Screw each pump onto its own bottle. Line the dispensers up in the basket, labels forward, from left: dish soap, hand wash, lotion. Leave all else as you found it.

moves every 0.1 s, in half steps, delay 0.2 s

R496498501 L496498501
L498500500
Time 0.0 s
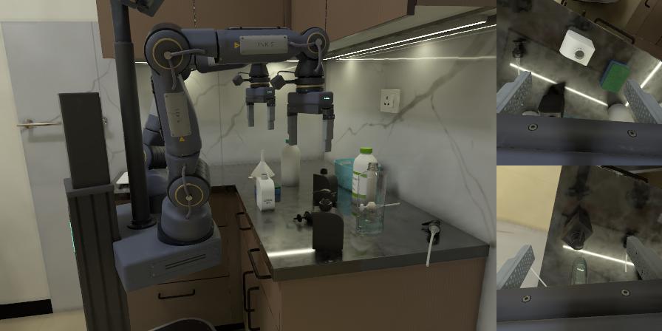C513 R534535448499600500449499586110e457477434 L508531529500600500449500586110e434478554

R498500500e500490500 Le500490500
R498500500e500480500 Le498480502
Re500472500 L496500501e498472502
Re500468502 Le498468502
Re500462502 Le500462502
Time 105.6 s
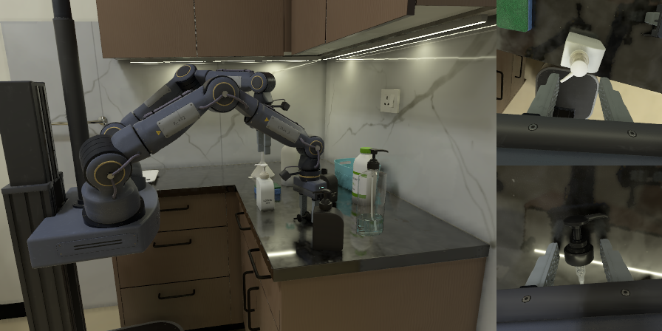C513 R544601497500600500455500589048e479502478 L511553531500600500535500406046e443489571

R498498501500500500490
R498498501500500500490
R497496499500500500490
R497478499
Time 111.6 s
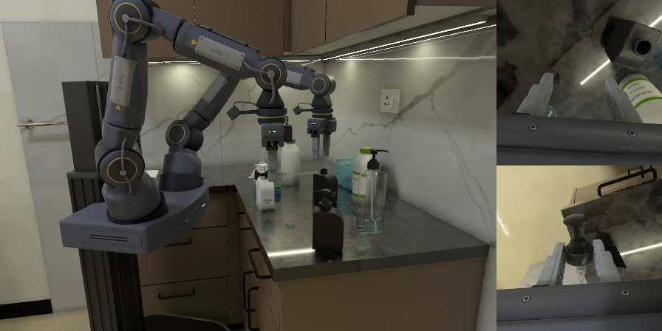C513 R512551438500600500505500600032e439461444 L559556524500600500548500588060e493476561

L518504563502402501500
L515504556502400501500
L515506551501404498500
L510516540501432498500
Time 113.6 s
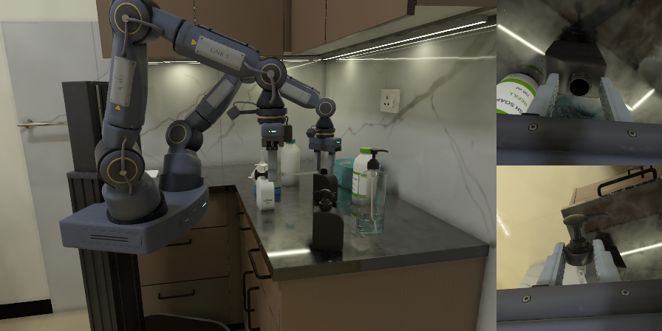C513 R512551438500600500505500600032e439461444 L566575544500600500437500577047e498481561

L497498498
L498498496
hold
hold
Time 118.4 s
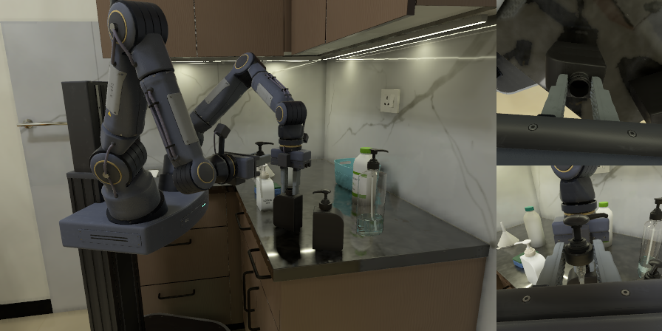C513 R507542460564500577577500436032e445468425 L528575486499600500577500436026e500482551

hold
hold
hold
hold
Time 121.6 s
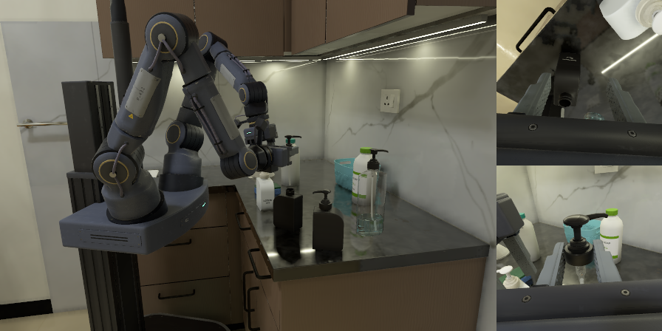C513 R529543488563500578578500437032e460472438 L512559504517598487563499577065e466462569

R500538497 L471474499505500506500
R501548496 L456460492509500514500
R501558496 L489480472512500517500
R501566496e556552505 L540514450511500516500
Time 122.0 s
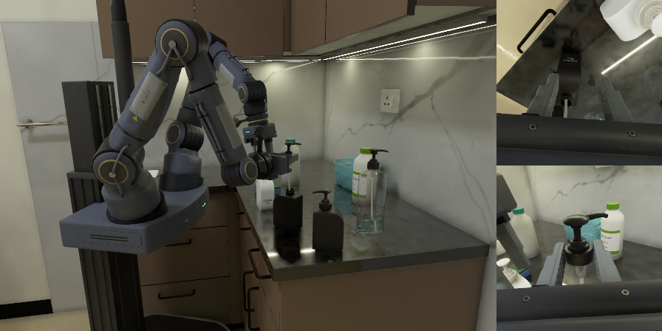C513 R529548489563500578578500437032e465475438 L510558504516598488563499577047e465461569

R502566497 L580522432510500513500
R498556499 L589510427509500512500
R497538500 L571514441507500508500
R496526502 L550532460504500505500
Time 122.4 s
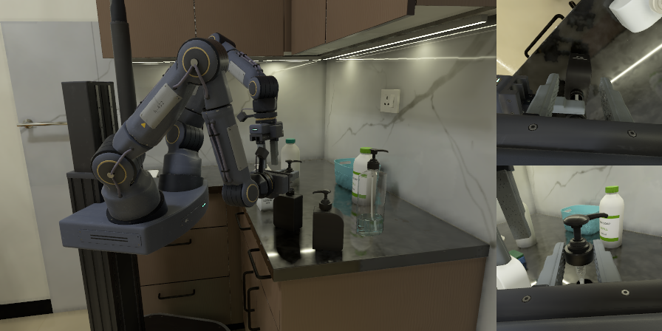C513 R530563488563500578578500437032e478487438 L519557493504600497563500577047e481467554

R496512502 L524546481502500501500
L508548493
L499542502e520516493
L499532502
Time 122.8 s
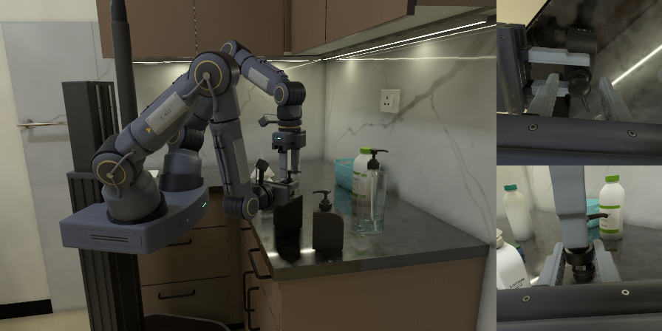C513 R529568488563500578578500437032e480490438 L528565486500600500563500577047e489474545

L499518502
hold
hold
hold
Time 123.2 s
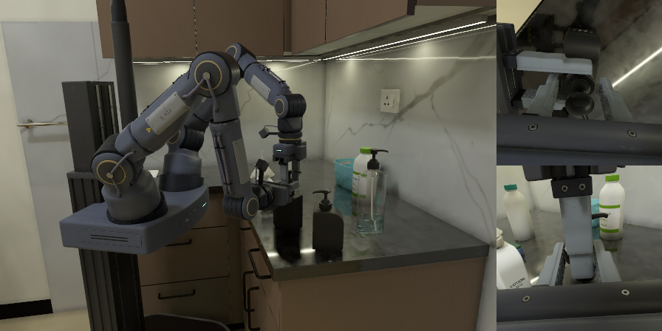C513 R529568488563500578578500437032e480490438 L528571486500600500563500577047e491475545

L498498499500500500460
L498498499500500500460
L497498500500500500460
L499500502500500500463
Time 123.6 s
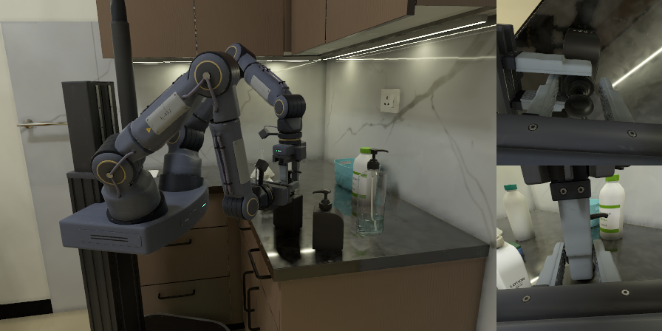C513 R529568488563500578578500437032e480490438 L528570486500600500563500577045e491475545

hold
hold
hold
R499498502
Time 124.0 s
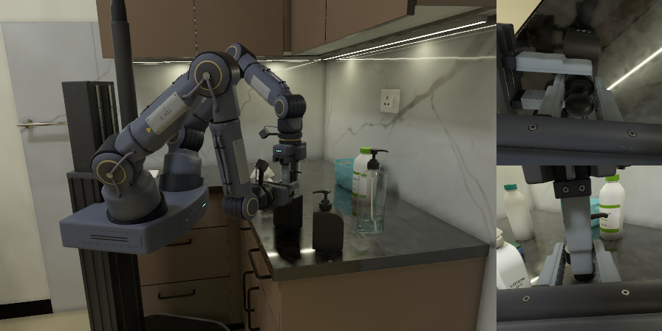C513 R529568488563500578578500437032e480490438 L528570486500600500563500577032e491475545

hold
L497498500
hold
hold
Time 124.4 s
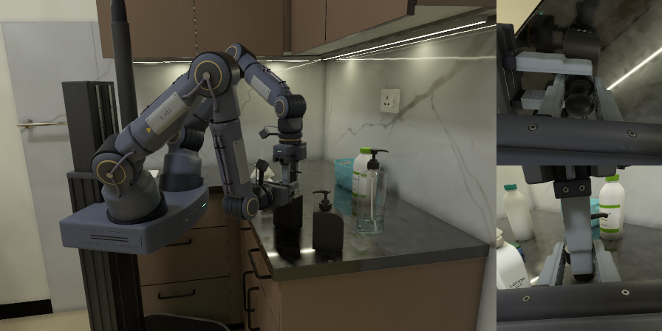C513 R529568488563500578578500437032e480490438 L528570486500600500563500577032e491475545

hold
hold
hold
hold
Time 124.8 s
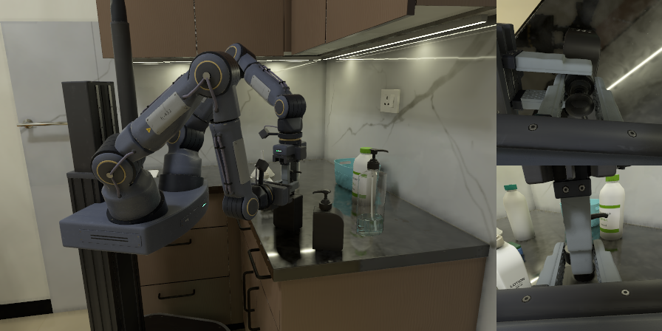C513 R529568488563500578578500437032e480490438 L528570486500600500563500577032e491475545

hold
R500500500500500500540
R500500500500500500540
R500500500500500500540
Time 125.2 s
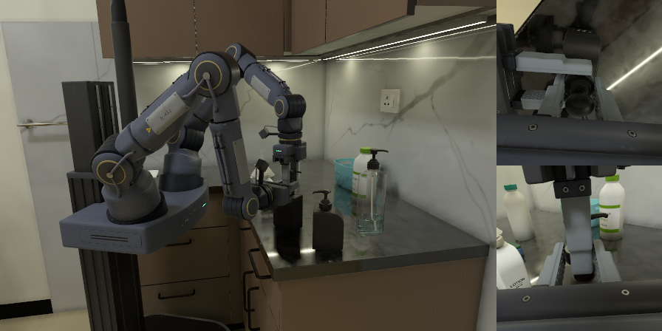C513 R529568488563500578578500437032e480490438 L528570486500600500563500577032e491475545

R499498502500500500540
R499498502500500500540 L497498500
R499498502500500500540
R497500500500500500535
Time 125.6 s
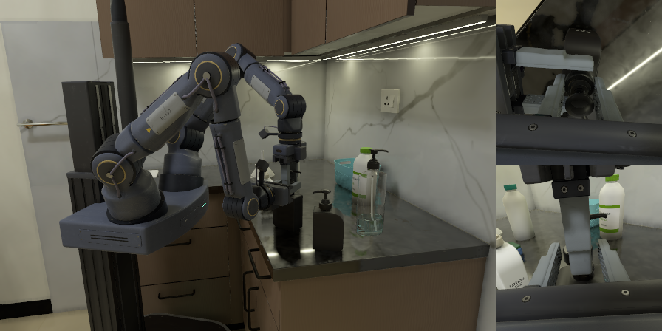C513 R530568488563500578578500437058e480490438 L528570486500600500563500577032e491475545

hold
hold
R499498502
R499506502499502502500 L497498500500480500500
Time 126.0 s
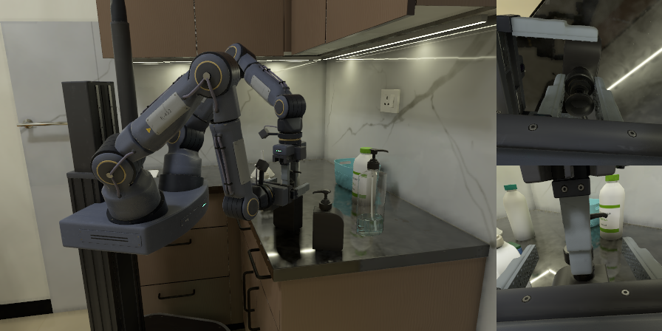C513 R529568488563500578578500437100e481491438 L528570486500600500563500577032e491475545

R496520502495502504500 L497498500500442500500
R495534504490502507500 L497498500500414500500
R495542504487502510500 L499500502500404500500
R492548504486504512500e513512520 L499500502500402500500
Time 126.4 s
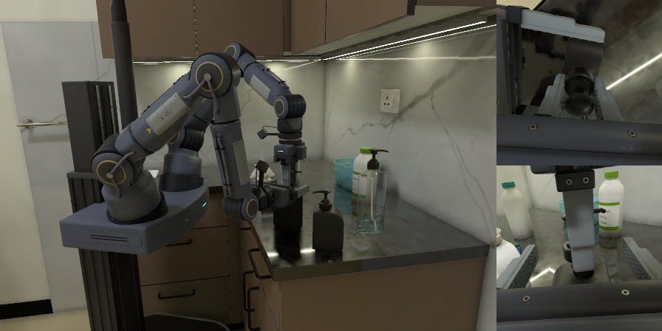C513 R529571488563503577577500437100e482492438 L528570485500600500541500591032e489474543

R493550502487504510500e517514520 L499498502500404500500
R495546504488504509500 L497498500498404499500
R495538504490502507500 L497498500498402499500
R493526502492502507500 L497498500500402500500
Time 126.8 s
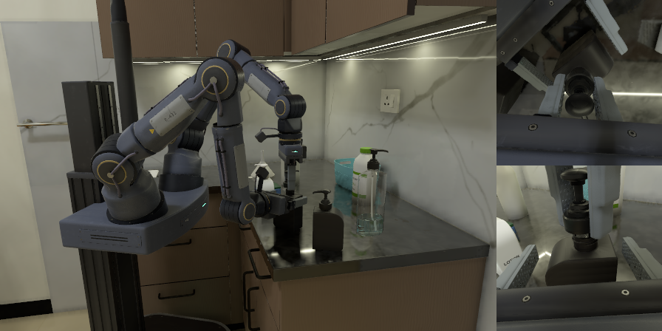C513 R528581489564515575576500435100e485494442 L528570486500600500473500596032e485472538

L500498500500402500500
L499500502500402500500
L499498502500402500500
L497498500500424500500
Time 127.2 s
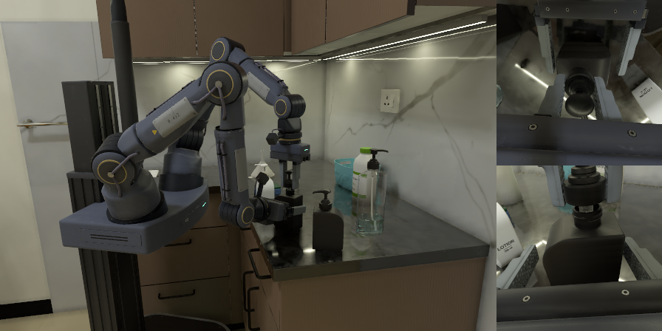C513 R528586489565521573575500434100e485495443 L528570485500600500417500556032e481470533

L497498500500462500500
L499500502500490500500
hold
L499498502
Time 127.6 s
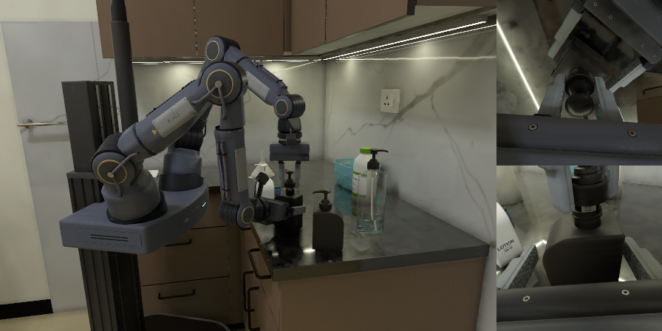C513 R528585489565521573575500434100e485495443 L528570485500600500401500516032e478470531

hold
R499498502498500499472
hold
hold
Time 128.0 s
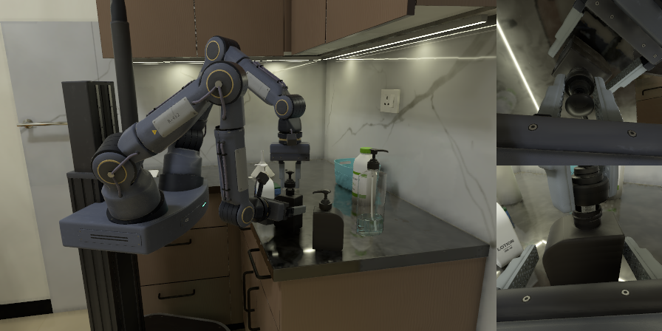C513 R528585489565521573575500434100e485495443 L528570486500600500401500516032e478470531

hold
hold
hold
hold
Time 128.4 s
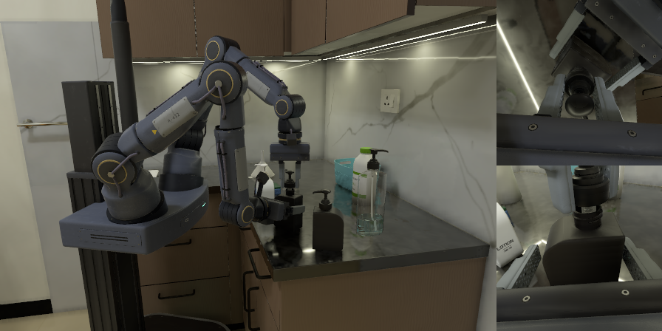C513 R528585489565521573575500434080e485495443 L528570486500600500401500516032e478470531

hold
R499500502500500500494 L497500500
L497506500
L499512502
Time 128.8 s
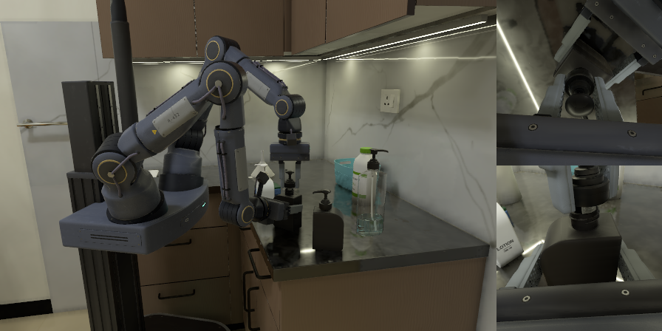C513 R528585489565521573575500434077e485495443 L528570486500600500401500516032e478470531

L499514502
L499510502
hold
hold
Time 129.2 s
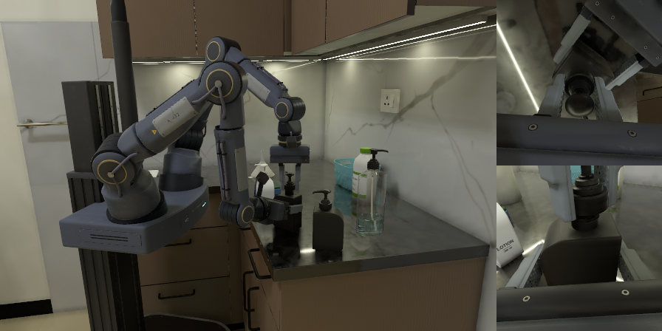C513 R528585489565521573575500434077e485495443 L528573486500600500401500516032e479471530

L494504495
L492504491
L499504502
R499500502 L506504512
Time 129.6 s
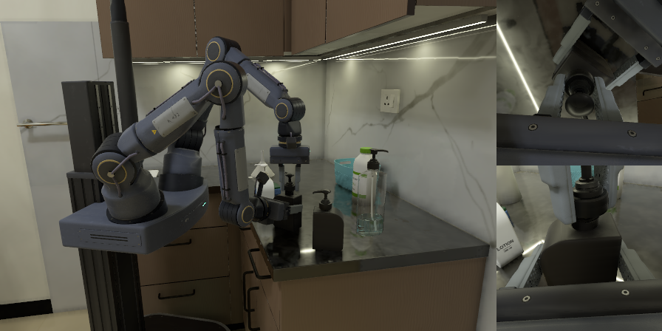C513 R528585489565520573575500434077e485495443 L527573485500600500401500516032e479471529

L499504504
L489504492
L494504498
L504504511e510504510
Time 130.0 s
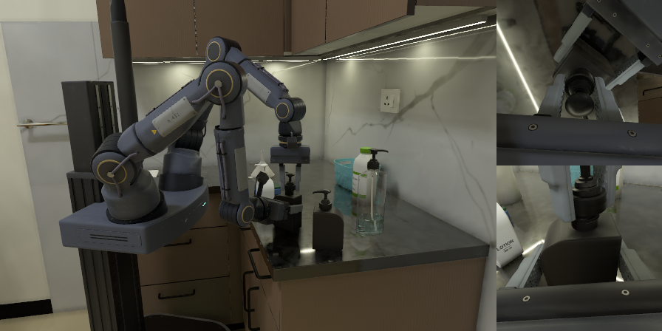C513 R528585489565521573575500434077e485495443 L528573486500600500401500516032e479471530

L499504504
L489504492
L492504497
L506504512
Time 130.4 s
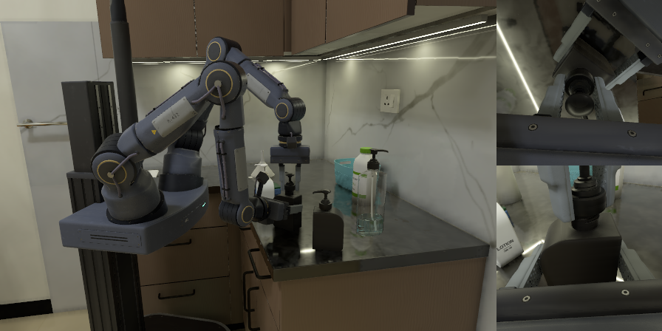C513 R528585489565521573575500434077e485495443 L528573486500600500401500516032e479471531

L500504507
L487504490
L487510490
L499516502
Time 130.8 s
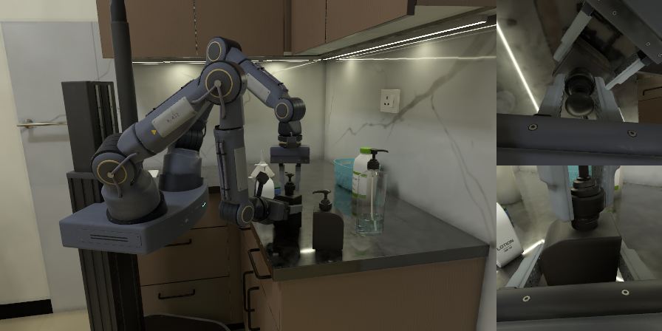C513 R528585489565521573575500434077e485495443 L527573486500600500401500516032e479471531

L504516505
L502516504
hold
hold
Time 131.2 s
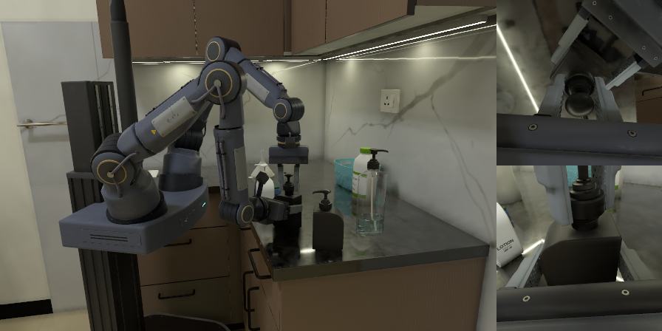C513 R528585489565521573575500434077e485495443 L527573486500600500401500516032e479471531

L495510504
L490504503
L502502504
L512502504
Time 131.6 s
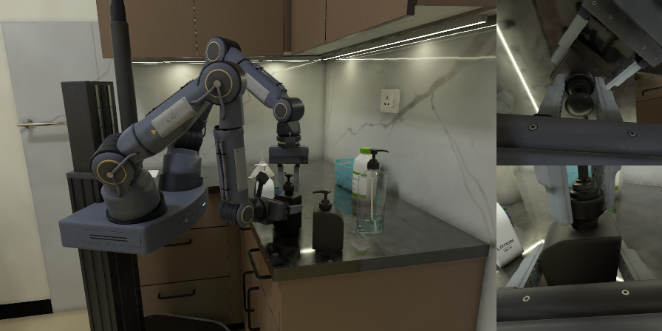C513 R528585489565521573575500434077e485495443 L527573486500600500401500516032e479470531

L502502504
L486502502
L493502502
L510502503
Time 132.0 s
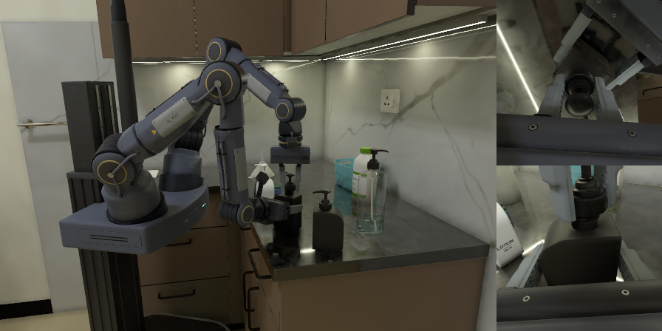C513 R528585489565521573575500434077e485495443 L527573486500600500401500516032e479470531

L502502504
L486502502
L493502502
L510502503
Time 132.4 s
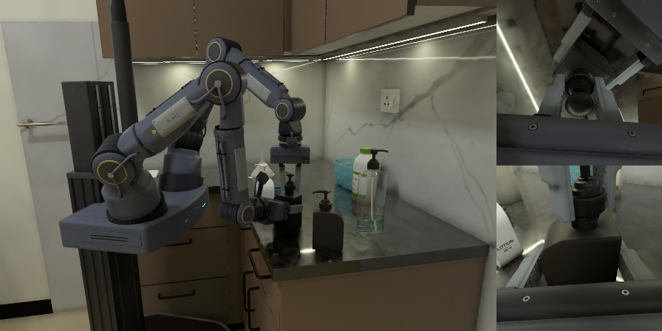C513 R528585489565521573575500434077e485495443 L528573486500600500401500516032e480471531

L503502502
L488502503
L495502504
L512502504
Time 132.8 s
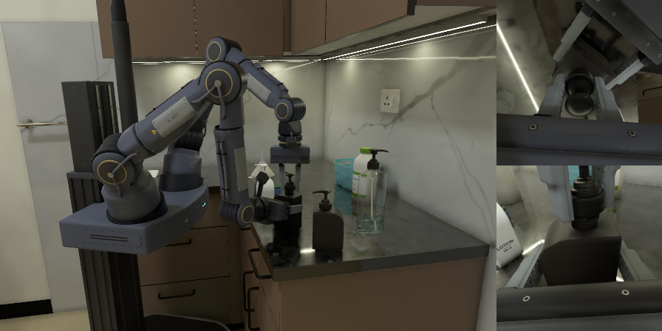C513 R528585489565521573575500434077e485495443 L527573486500600500401500516032e479470531

L510508503
L497512500
L493510500
hold
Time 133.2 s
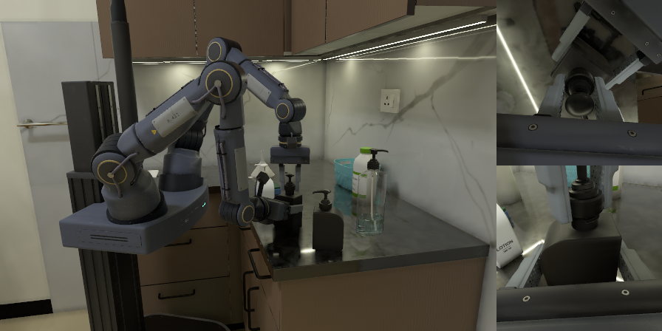C513 R528585489565521573575500434077e485495443 L528574487499600500401499516032e480471531

hold
hold
L497502500500544500500
L497504500500588500500
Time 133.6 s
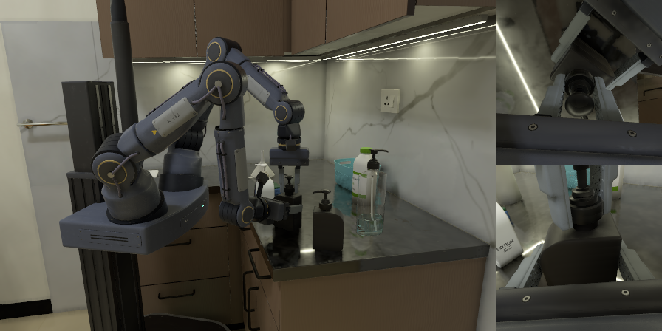C513 R528585489565521573575500434077e485495443 L527574487500600500401500516032e480471531

L497504500500610500500
L496504499500614500500
L494504501500614500500
L494504501500612500500
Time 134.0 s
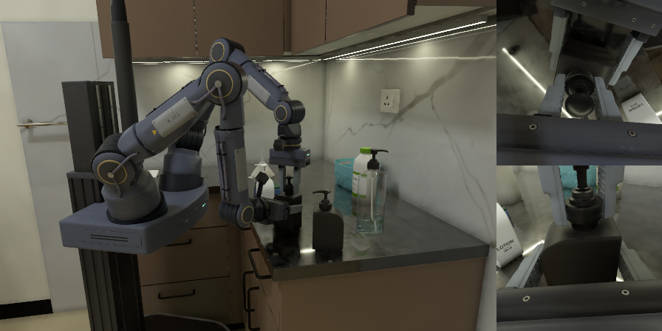C513 R528585489565521573575499434077e485495443 L528574486500600500427500569032e484472535

L494504501500616500500
L493504502500614500500e530516530
L493504502500614500500
L495504504502614501500
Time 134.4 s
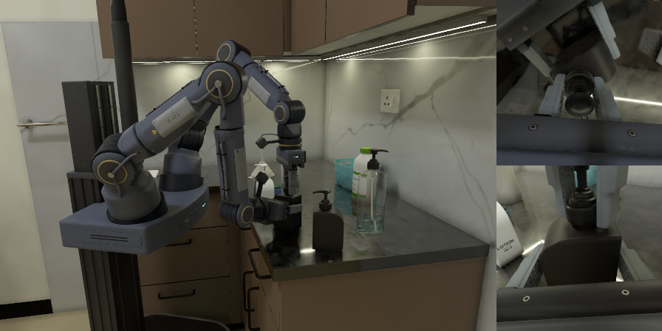C513 R528585489565521573575499434077e485495443 L528574486501600500497500600032e489474541

L495504504502612501500
L495504504502612501500
L495504506500612500500
L495504506500612500500
